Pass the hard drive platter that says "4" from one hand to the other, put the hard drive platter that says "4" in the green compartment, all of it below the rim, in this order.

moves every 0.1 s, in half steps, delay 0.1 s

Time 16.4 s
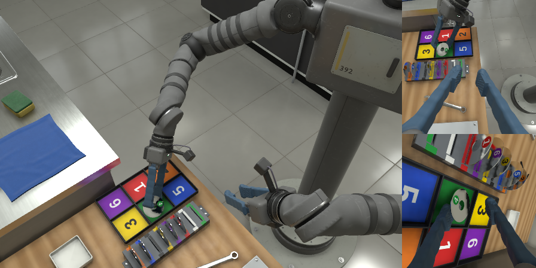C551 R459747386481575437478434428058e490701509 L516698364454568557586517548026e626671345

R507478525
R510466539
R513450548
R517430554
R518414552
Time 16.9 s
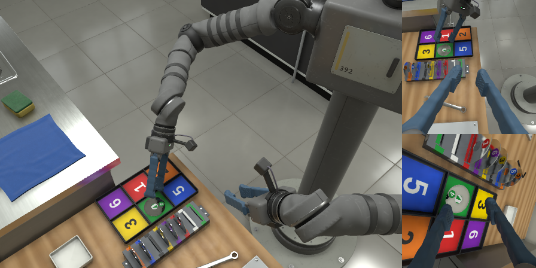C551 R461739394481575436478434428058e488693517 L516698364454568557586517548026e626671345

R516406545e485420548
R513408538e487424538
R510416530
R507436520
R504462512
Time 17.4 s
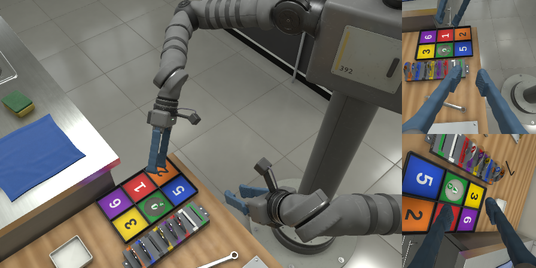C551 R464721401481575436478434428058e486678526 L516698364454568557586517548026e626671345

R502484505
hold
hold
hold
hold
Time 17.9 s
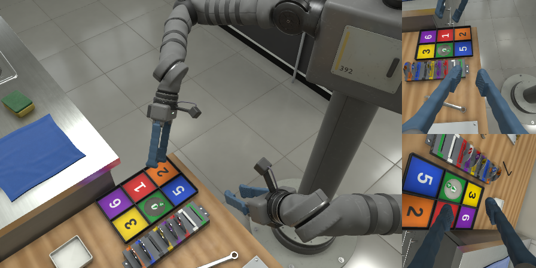C551 R464719402481575437478434428058e485676526 L516698364454568557586517548026e626671345

hold
hold
hold
hold
hold
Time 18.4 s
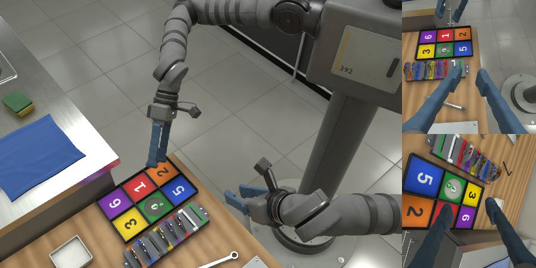C551 R464719402481575437478434428058e485676526 L516698364454568557586517548026e626671345

done
